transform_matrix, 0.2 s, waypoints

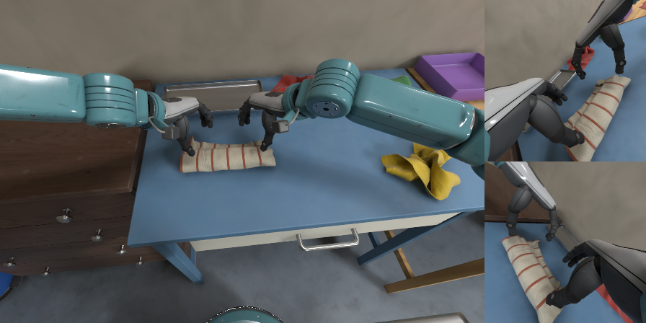R 542 -71 864, -1 23 -97, 90 43 9, 71, tips 15 4 125, 21 90 126, 4 90 125. L 545 57 863, -2 -22 -97, -89 44 -9, 72, tips 15 -3 124, 21 -90 125, 4 -90 125. Base. Head -6 54. Camera 179 -7 1260, 58 -6 -81, -10 -99 0
right matrix: -0.444 0.896 -0.008 0.542 0.871 0.434 0.228 -0.071 0.208 0.094 -0.974 0.864; gripper: 0.071; thumb: 0.015 0.004 0.125; index: 0.021 0.090 0.126; middle: 0.004 0.090 0.125
left matrix: -0.451 -0.892 -0.016 0.545 -0.868 0.443 -0.223 0.057 0.206 -0.087 -0.975 0.863; gripper: 0.072; thumb: 0.015 -0.003 0.124; index: 0.021 -0.090 0.125; middle: 0.004 -0.090 0.125
base: 0.000 0.000 0.000
head: -0.100 0.948

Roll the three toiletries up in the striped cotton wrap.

right matrix: -0.320 0.947 -0.008 0.536 0.915 0.311 0.258 -0.069 0.247 0.075 -0.966 0.861
left matrix: -0.318 -0.948 -0.019 0.539 -0.915 0.312 -0.256 0.055 0.249 -0.064 -0.966 0.860
